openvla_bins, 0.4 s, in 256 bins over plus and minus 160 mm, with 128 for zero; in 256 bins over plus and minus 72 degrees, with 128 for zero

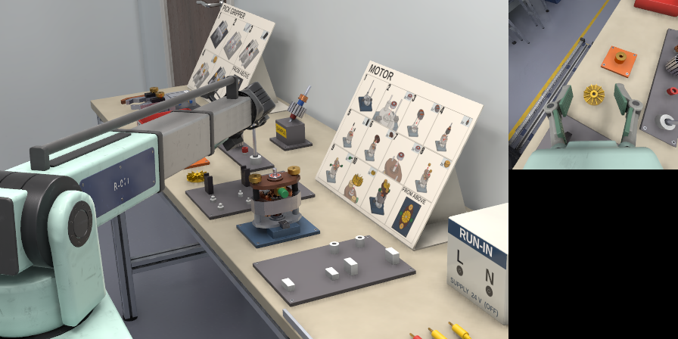R -128 -45 1991, -56 44 70, 64 -31 70, 70. Base. Camera 729, -6 -93 -36

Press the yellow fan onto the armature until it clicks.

128 133 130 128 128 128 187 128 128 128
